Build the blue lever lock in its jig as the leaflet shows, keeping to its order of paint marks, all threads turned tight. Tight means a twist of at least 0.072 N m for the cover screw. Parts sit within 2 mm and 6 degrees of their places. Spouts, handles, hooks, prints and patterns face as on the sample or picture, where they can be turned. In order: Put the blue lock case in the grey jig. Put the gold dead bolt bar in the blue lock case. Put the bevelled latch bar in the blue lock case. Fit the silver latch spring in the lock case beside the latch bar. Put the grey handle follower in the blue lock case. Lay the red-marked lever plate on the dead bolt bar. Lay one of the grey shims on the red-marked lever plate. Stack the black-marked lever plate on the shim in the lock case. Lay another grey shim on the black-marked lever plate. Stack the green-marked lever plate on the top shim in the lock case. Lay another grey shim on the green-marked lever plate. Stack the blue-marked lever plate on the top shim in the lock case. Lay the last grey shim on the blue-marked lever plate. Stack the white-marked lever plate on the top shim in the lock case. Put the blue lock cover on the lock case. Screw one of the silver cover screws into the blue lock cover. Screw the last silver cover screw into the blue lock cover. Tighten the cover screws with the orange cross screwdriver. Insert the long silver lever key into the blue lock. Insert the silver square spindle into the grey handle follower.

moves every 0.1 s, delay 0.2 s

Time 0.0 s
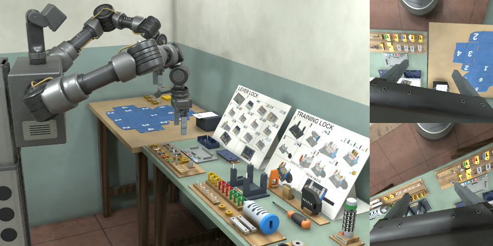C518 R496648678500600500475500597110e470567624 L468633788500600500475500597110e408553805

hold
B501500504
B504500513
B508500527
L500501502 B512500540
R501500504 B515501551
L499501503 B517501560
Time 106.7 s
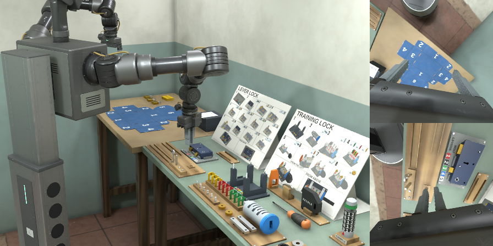C518 R505678716500600501561499579015e528579670 L405615851500600500423500564110e347536829

R481508463500482501500
R486517471500487501500e498520478
R492524482499492500500e499524487
R496524492e501520497
R499517498e500511501 Le500499500
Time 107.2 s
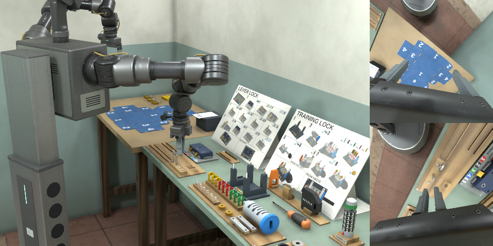C518 R496683699500600500536500593015e528584656 L405615851500600500423500564110e347536829

R500509500500500500500
hold
R500499500
hold
hold
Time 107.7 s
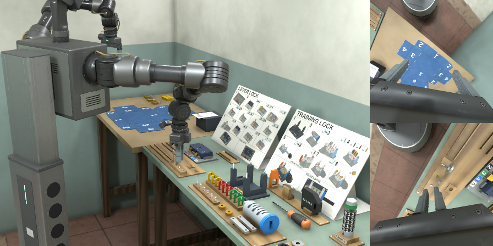C518 R495689698500600500534500594015e528590655 L405615851500600500423500564110e347536829

R499509501
R499518501
R499519500e500517499
R500514499e498516497
R500509499501500500500e498509497
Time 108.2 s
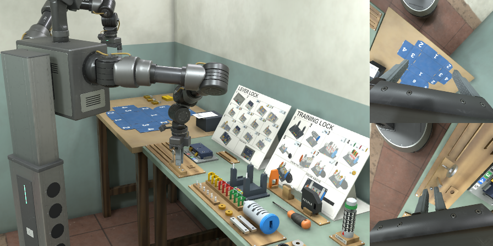C518 R495694698500600499534500594015e528593656 L405615851500600500423500564110e347536829

Re499503497
hold
hold
hold
R500500500500500500485
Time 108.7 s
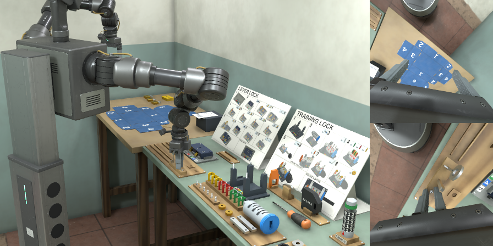C518 R495697698500600500534500594015e527597655 L405615851500600500423500564110e347536829

hold
hold
hold
R500499500
R500490500
R501480502
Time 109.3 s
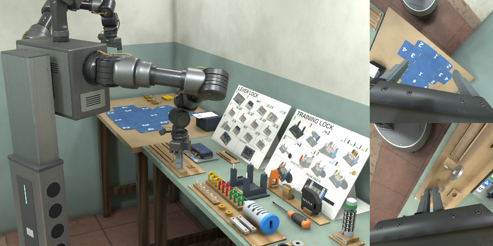C518 R495697698500600500534500594008e527597655 L405615851500600500423500564110e347536829

R506474512
R512476524
R518484536
R522494542e503492533
R524499546e502494537
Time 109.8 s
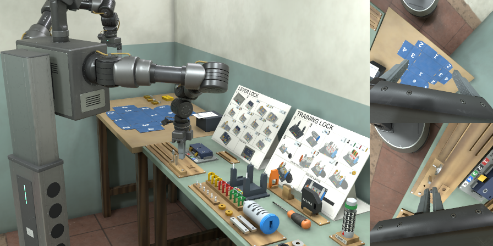C518 R499687704500600501534499594008e528591657 L405615851500600500423500564110e347536829

R524500546e500495537
R524500546
R524499545
R523500545500501500500
R523500544
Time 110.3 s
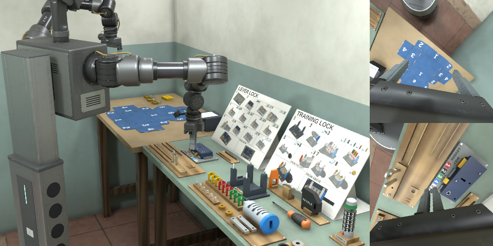C518 R511686728500600500534500594008e528588675 L405615851500600500423500564110e347536829

R521501539
R517502532
R511505521501500499500
R506508511
hold
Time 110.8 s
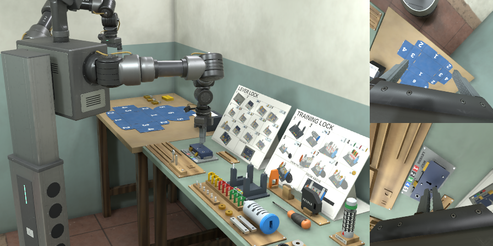C518 R521687748499600500534501594008e525589693 L405615852500600500423500564110e347536829

R501502500
R500500500
hold
hold
R500501500
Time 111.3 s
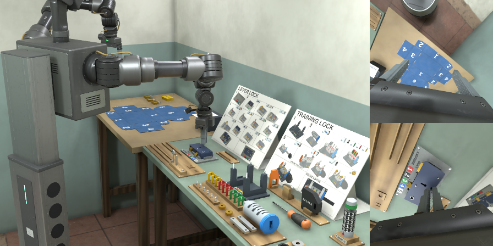C518 R522689749500600500534500594008e525591695 L405615851500600500423500564110e347536829

R500503499
R500505499
R500506500
R500506500
R500505500
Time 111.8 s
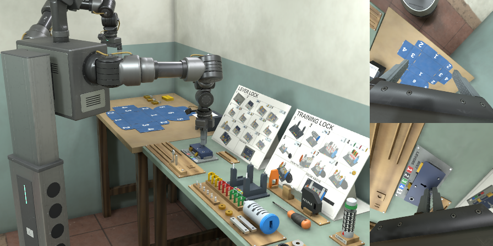C518 R522690749500600500534500594008e525591696 L405615851500600500423500564110e347536829

R500504500
hold
R500500500
hold
hold
hold
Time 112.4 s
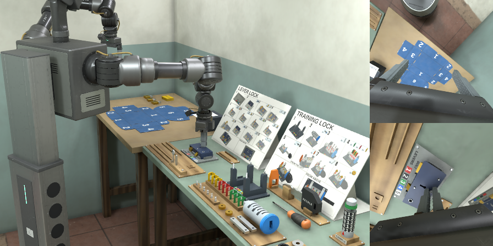C518 R522692749500600500534500594008e524593696 L405615851500600500423500564110e347536829

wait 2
R499500500500522500500
R499500500500544500500
R499500500500555500500
R499500500500556500500
R499500500500555500500
R499500501500554500500
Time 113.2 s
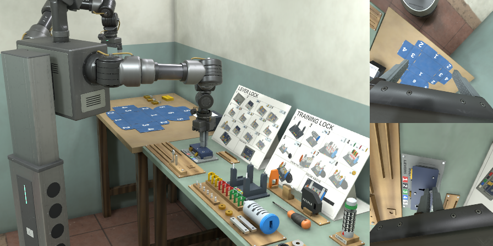C518 R522692749500600500575500567008e525595695 L405615851500600500423500564110e347536829

R500500501500555500500
R500500501501555500500e500504499
R500500501501555500500e500499500
R500500500500555500500
R500500500500555500500e500500501
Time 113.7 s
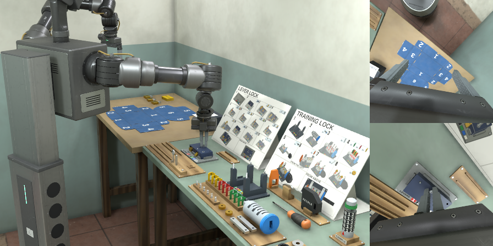C518 R522692749500600500597500475008e524600694 L405615851500600500423500564110e347536829

R500500500500555500500e501497501
R500500500500555500500
R500499500500555500500e500499501
R500499500500555500500
R500499500500555500500e500498502
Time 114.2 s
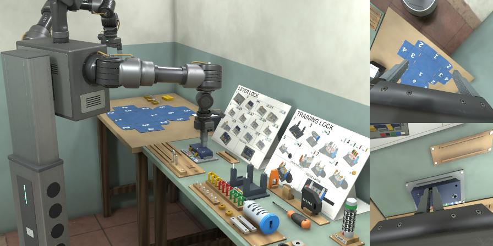C518 R522692749500600500533500405008e525600694 L405615851500600500423500564110e347536829

R499499500500555500500e500499502
R499499500500555500500
R499499500500555500500e500501500
R500499500500555500500e500499501
R500499500500555500500
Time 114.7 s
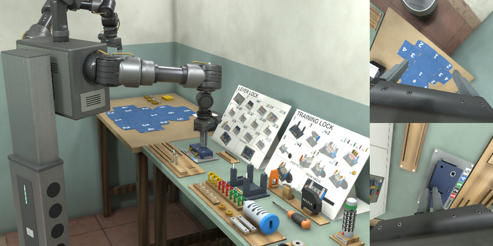C518 R522692749500600500439500421008e524600694 L405615852500600500423500564110e347536830

R500499500500555500500e500499501
R500499500500555500500
R500499500500556500500e500500500
R500499500500555500500e501496501
R499499500500555500500
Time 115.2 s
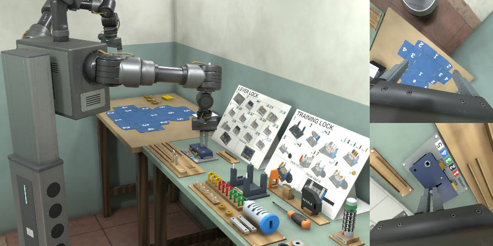C518 R522692749500600500400500506008e524600694 L405615851500600500423500564110e347536830

R499499500500555500500
R500499500500552500500
R500499500501534500500
hold
R499499500500502500500
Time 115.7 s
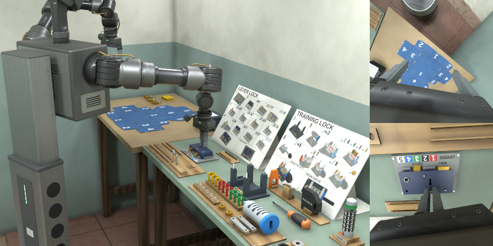C518 R522692749500600500449500586008e524602693 L405615851500600500423500564110e347536829

Re500495502
hold
hold
hold
R499500500500477500510
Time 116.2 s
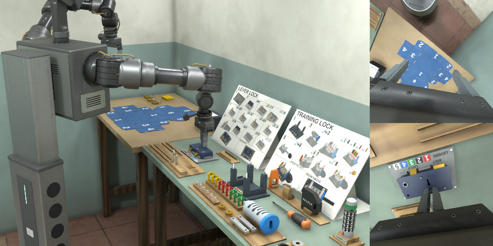C518 R522692749500600500459500591008e525601693 L405615851500600500423500564110e347536829

R499500500500454500507
R499501500500443500500
R500501500500443500500e500490503
R500500500500443500500
R500499500500442500500
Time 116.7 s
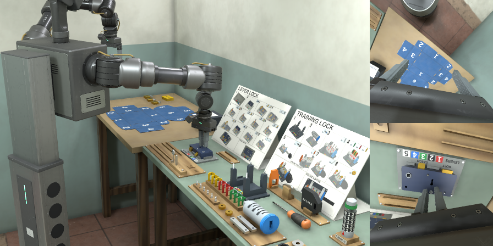C518 R522692749500600500419500559015e525600694 L405615851500600500423500564110e347536829

R500500499500442500500
R500500499500442500500e500490505
R500500500500442500500
R500499500500442499500
R500499500501442500500
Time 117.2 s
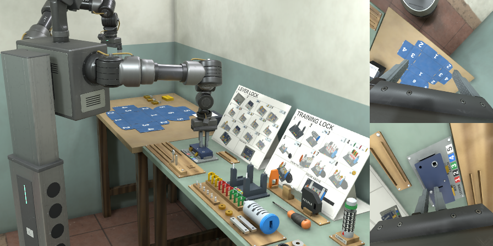C518 R522692749499600500407500462015e525595695 L405615851500600500423500564110e347536829

R500500500500442500500e498488505
R500500500500443500500
R500500500500442500500
R500500499500443500500
R500499500501443499500
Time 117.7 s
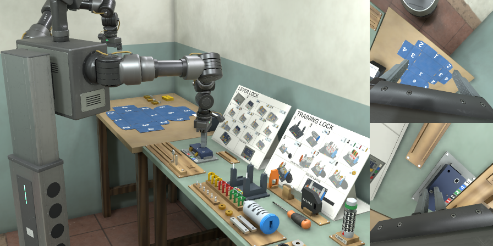C518 R522692749500600500485500401015e524590698 L405615851500600500423500564110e347535830

R500500500501442500500
R500500500500443500500e500499501
R500500500500443500500
R500499500500442500500e501503498
R500499500500442500500
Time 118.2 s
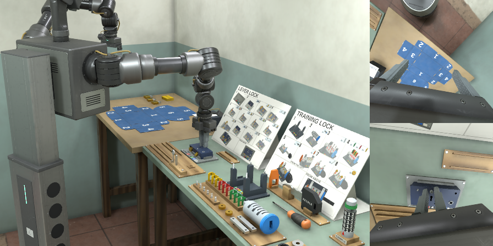C518 R522692749500600500577501436015e523586700 L405615851500600500423500564110e347536829

R500500499500442500500e501502499
R500500500501442500500
R500500500501442500500e501501498
R500500500500443499500e501502499
R500500500500443499500
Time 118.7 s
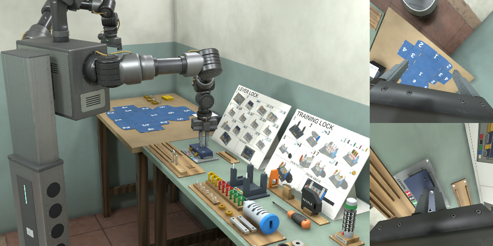C518 R522692749499600500594500533015e523586699 L405615851500600500423500564110e347536829

R499500500500442500500
R499499500500445500500
R500499500500465500500
R500500500
hold
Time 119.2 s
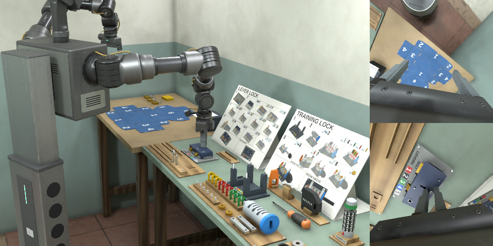C518 R522692749500600500523500597015e523585701 L405615851500600500423500564110e347536829

hold
R500500500500522500485
R500499500500545500500
R500500499500556500500e503508494
R500500499500556500500
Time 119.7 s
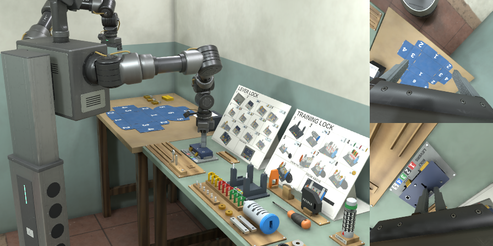C518 R522692749500600500521500598015e523585701 L405615851500600500423500564110e347536829

R500500499500556500500
R500500500500557500500
R500500500500557500500
R499500500500557501500
R499500500500556501500
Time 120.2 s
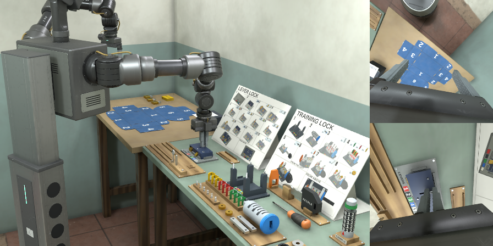C518 R522692749500600500594500535008e524590698 L405615851500600500423500564110e347536829

R499500500500556500500e500507497
R499500500500556500500
R499500500500557500500
R499500500500557501500
R499500500500556501500
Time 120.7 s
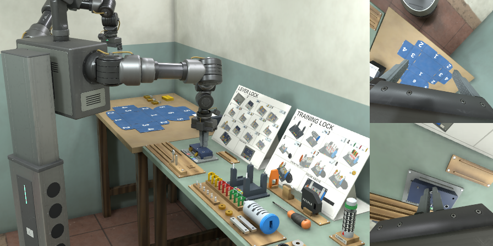C518 R522692749500600500579500439008e524595695 L405615851500600500423500564110e347535830

R499500500500556500500
R499500500500557500500e500508498
R499500500500557500500e500505500
R499500501500556501500e500500501
R499500501500556501500
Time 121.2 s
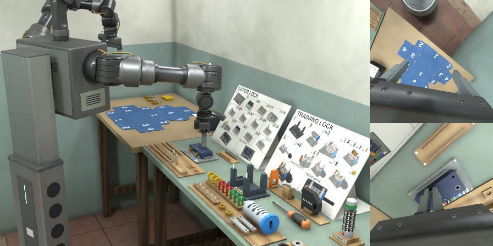C518 R522692749500600500490500400008e524600693 L405615851500600500423500564110e347535830

R499500501500557500500e500499500
R499500501500556500500e500498501
R499500501500556500500
R499500501500557500500e500499500
R500500501501557500500
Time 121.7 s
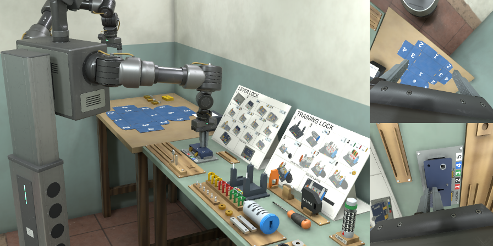C518 R522692749500600500410500455008e524600693 L405615851500600500423500564110e347536829

R500500501501556500500e501496500
R500500501500557500500
R500500501500557500500e500500501
R500500501500553500500
R501500501501534500500
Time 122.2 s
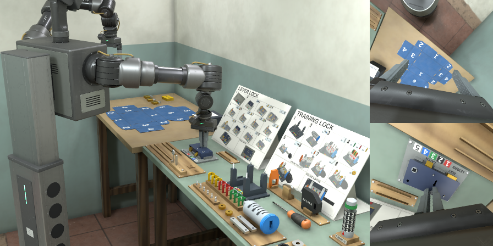C518 R522692749500600500415500552008e525600694 L405615851500600500423500564110e347536829

R501500501501513500500
hold
R500500501500500500500
hold
R500500501500488500510
R500500500500466500507
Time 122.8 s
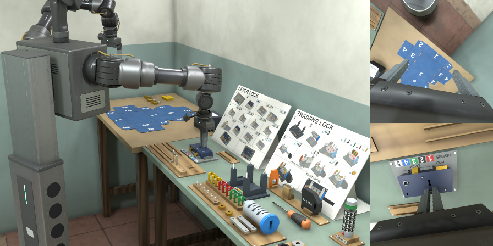C518 R522692749500600500451500587008e524601693 L405615851500600500423500564110e347536829

R500500500500450500500
R500499500500445500500
R500499500501444500500e501489503
R500500499501443500500
R500500499500443499500
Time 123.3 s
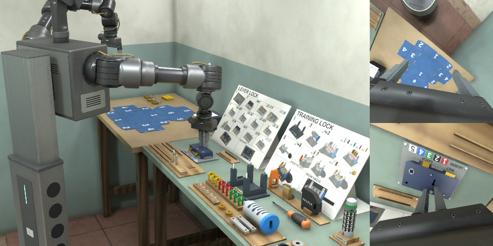C518 R522692749500600500410500544015e525599694 L405615851500600500423500564110e347536829

R500500500500444499500
R499500501500443500500e499490506
R500500500500443500500
R500499500500443500500
R500500499500444500500e499489505
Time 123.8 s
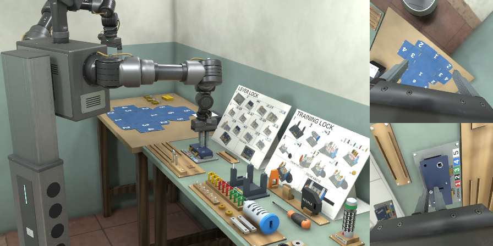C518 R522693749500600500415500447015e525595695 L405615851500600500423500564110e347536829

R500499500500444500500
R500500500500443500500
R500500500501443499500
R500500499501443499500
R500499499500443500500
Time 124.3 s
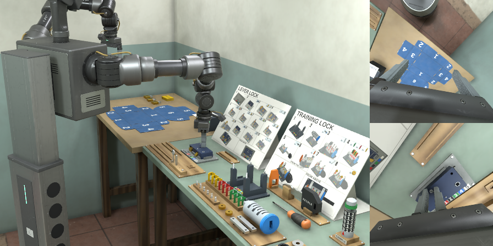C518 R522692749499600500500500400015e524589698 L405615851500600500423500564110e347536829

R500499500500444500500e499495503
R500500501500444500500e501501500
R500500500500444500500
R500500499500443500500e500503499
R500499500501443500500
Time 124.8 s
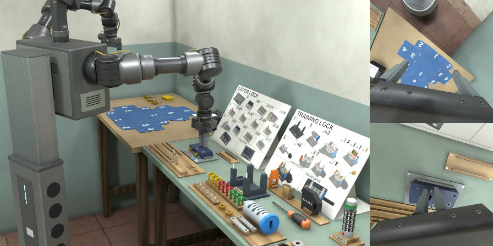C518 R522692749500600500585500447015e523586699 L405615851500600500423500564110e347536829

R500500500501444500500e501502498 Le500499500
R500500500500443499500
R500500500500443499500e501502499
R500500500500443500500
R500500500500443500500
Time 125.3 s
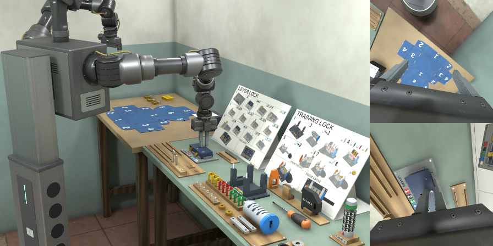C518 R522692749500600500590500543015e523586699 L405615851500600500423500564110e347536829

R500499500500443500500
R499500500500456500500
R499500500500477500500
hold
hold
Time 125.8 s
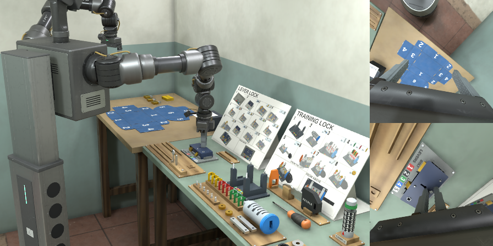C518 R522692749500600500517500599015e523584701 L405615851500600500423500564110e347536829

hold
R500500500500522500485
R500500500500545500500
R500500499500556500500
R500500499500557500500
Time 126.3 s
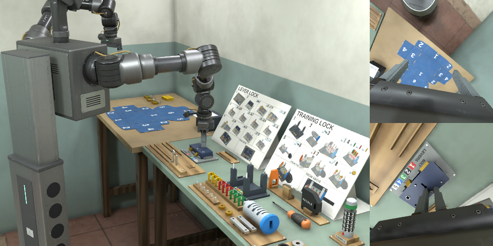C518 R522692749500600500521500598015e523584701 L405615851500600500423500564110e347536829

R500500499500556501500
R500500500500556501500
R500500500500557500500e501508497
R500500499500557500500
R499500499500556500500
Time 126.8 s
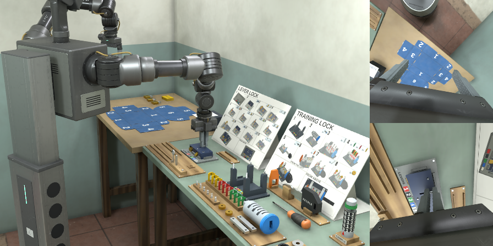C518 R522692749499600501594500535008e524590697 L405615851500600500423500564110e347536829

R499500499499556501500
R499500499499556501500
R499500500500556500500
R499500500500557500500
R499500500500557500500e500507498
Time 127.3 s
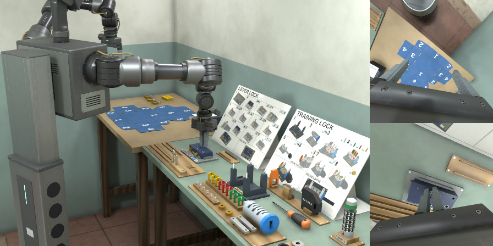C518 R522692749500600500579500439008e525595695 L405615851500600500423500564110e347536829

R498500500500557501500
R498500500500557501500
R498500501500556501500e499507499
R498500501500557500500e499501501
R498500501500556500500
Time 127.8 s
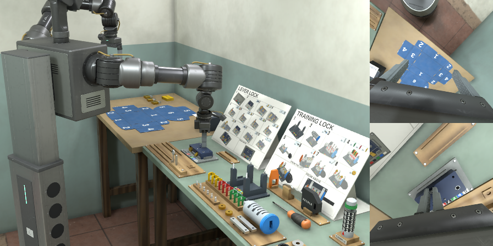C518 R522692749500600500490500400008e525600693 L405615851500600500423500564110e347536829

R499500501500556500500e500499500
R499500501500556501500e500498501
R499500501501557501500e501497500
R499500501501556500500e501497500
R500500501500556500500
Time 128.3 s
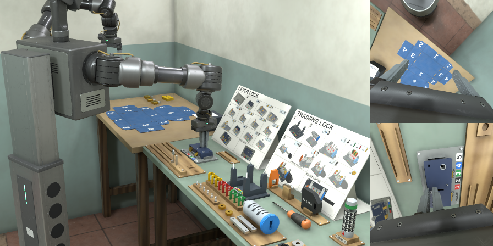C518 R522692749500600500410500455008e524600693 L405615851500600500423500564110e347536829

R500500502500556500500e499502502
R500500502500557500500e499500500
R500500501501557500500
R500499501501553500500
R500499501500534500500
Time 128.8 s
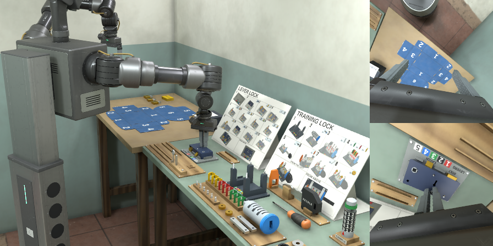C518 R522692749500600500414500551008e524600694 L405615851500600500423500564110e347535829

R501499501500514500500
hold
hold
hold
R500499501501477500510e501494501
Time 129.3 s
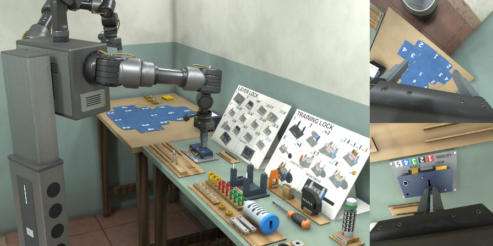C518 R522692749500600500451500587008e524602693 L405615851500600500423500564110e347536829

R500499501501454500507
R500499501500443500500
R500500500500443499500e500488504
R500500500500443499500
R500500499500443500500
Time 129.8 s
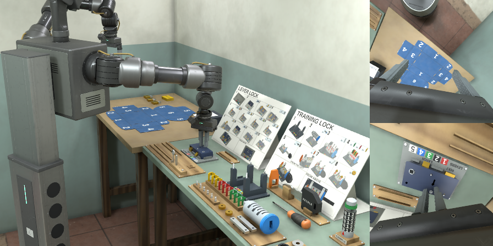C518 R522692749500600500410500544015e524600694 L405615851500600500423500564110e347536829

R499500499500444500500
R500500500500443500500
R500500500500444500500e500490505
R500500500500444500500
R500499499500444500500
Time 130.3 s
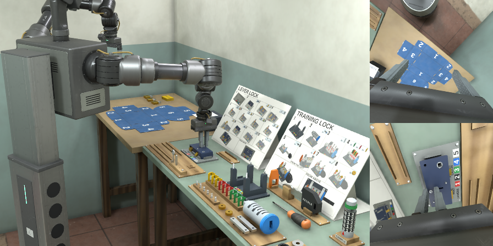C518 R522692749500600500415500447015e524595695 L405615851500600500423500564110e347535830

R500499500500443500500e498488505
R500500500501444500500
R500500500501444500500
R500500499500444499500e497489506
R500500500500443499500e499492505
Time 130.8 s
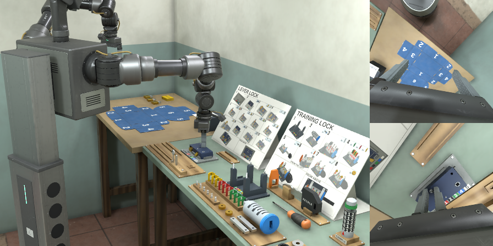C518 R522692749499600501499501400015e524590698 L405615851500600500423500564110e347535829

R500499500500443500500
R500500500500444500500e500501500
R500500500500443500500
R500500499500444500500e501503498
R500499500500443500500
